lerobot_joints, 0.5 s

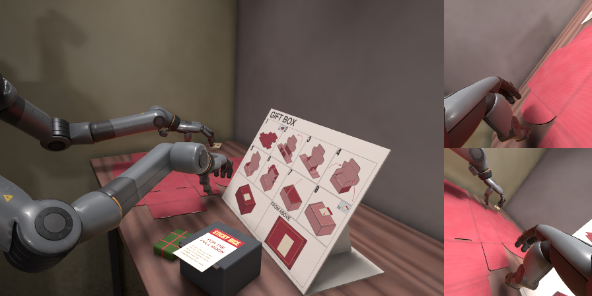R joints 43 19 -45 82 40 -37 4, 677 92 47, 27 32 -91, 60 68 42, 57, tips 16 10 123, 27 84 124, 6 84 124, -16 84 121. L joints 24 39 -4 76 39 -37 -11, 732 457 47, 44 12 -89, -89 18 -41, 57, tips 17 -10 123, 27 -84 124, 6 -84 124, -16 -84 121. Torso joints 572. Base. Camera 426 -766 429, 29 91 -29, 95 -30 2
{"right_j1.pos": 43.3, "right_j2.pos": 18.6, "right_j3.pos": -44.8, "right_j4.pos": 82.0, "right_j5.pos": 40.3, "right_j6.pos": -36.8, "right_j7.pos": 4.2, "right_grip.pos": 60, "right_thumb_x.pos": 16.4, "right_thumb_y.pos": 9.9, "right_thumb_z.pos": 123.2, "right_index_x.pos": 26.9, "right_index_y.pos": 83.6, "right_index_z.pos": 124.3, "right_middle_x.pos": 5.6, "right_middle_y.pos": 83.9, "right_middle_z.pos": 124.4, "right_ring_x.pos": -15.9, "right_ring_y.pos": 84.0, "right_ring_z.pos": 121.1, "left_j1.pos": 23.9, "left_j2.pos": 39.5, "left_j3.pos": -4.0, "left_j4.pos": 75.9, "left_j5.pos": 38.5, "left_j6.pos": -37.0, "left_j7.pos": -11.0, "left_grip.pos": 60, "left_thumb_x.pos": 16.5, "left_thumb_y.pos": -10.0, "left_thumb_z.pos": 123.3, "left_index_x.pos": 26.9, "left_index_y.pos": -83.6, "left_index_z.pos": 124.3, "left_middle_x.pos": 5.6, "left_middle_y.pos": -83.9, "left_middle_z.pos": 124.3, "left_ring_x.pos": -15.9, "left_ring_y.pos": -83.6, "left_ring_z.pos": 121.1, "t1.pos": 572.1, "forward.pos": 0.0, "left.pos": 0.0, "turn_left.pos": 0.0}

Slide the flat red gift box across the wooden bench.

{"right_j1.pos": 44.0, "right_j2.pos": 17.2, "right_j3.pos": -45.0, "right_j4.pos": 79.3, "right_j5.pos": 40.1, "right_j6.pos": -35.6, "right_j7.pos": 3.8, "right_grip.pos": 60, "right_thumb_x.pos": 16.5, "right_thumb_y.pos": 9.8, "right_thumb_z.pos": 123.2, "right_index_x.pos": 26.6, "right_index_y.pos": 83.7, "right_index_z.pos": 124.3, "right_middle_x.pos": 5.6, "right_middle_y.pos": 84.0, "right_middle_z.pos": 124.1, "right_ring_x.pos": -16.2, "right_ring_y.pos": 83.8, "right_ring_z.pos": 121.1, "left_j1.pos": 24.6, "left_j2.pos": 39.4, "left_j3.pos": -4.5, "left_j4.pos": 74.1, "left_j5.pos": 39.5, "left_j6.pos": -35.6, "left_j7.pos": -12.3, "left_grip.pos": 60, "left_thumb_x.pos": 16.6, "left_thumb_y.pos": -9.8, "left_thumb_z.pos": 123.2, "left_index_x.pos": 26.6, "left_index_y.pos": -83.7, "left_index_z.pos": 124.3, "left_middle_x.pos": 5.6, "left_middle_y.pos": -84.0, "left_middle_z.pos": 124.1, "left_ring_x.pos": -16.2, "left_ring_y.pos": -83.4, "left_ring_z.pos": 121.1, "t1.pos": 572.2, "forward.pos": 0.1, "left.pos": 0.0, "turn_left.pos": 0.0}
